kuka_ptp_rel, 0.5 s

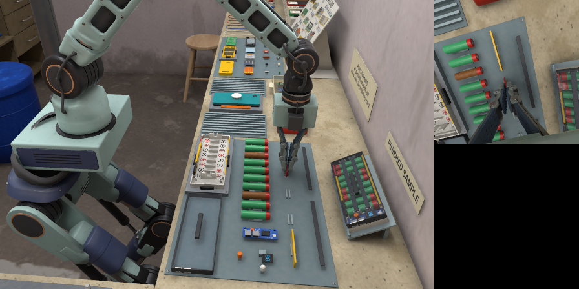R joints 13 37 12 96 -9 48 -86, 551 -34 836, -1 1 -100, 100 -1 -1, 2. Torso joints 282. Camera 439 -811 1421, -7 82 -57, 100 8 -1

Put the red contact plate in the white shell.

PTP_REL {A1 0.33, A2 -3.07, A3 0.64, A4 -0.23, A5 0.69, A6 3.28, A7 -0.25}
GRIP(0.0)
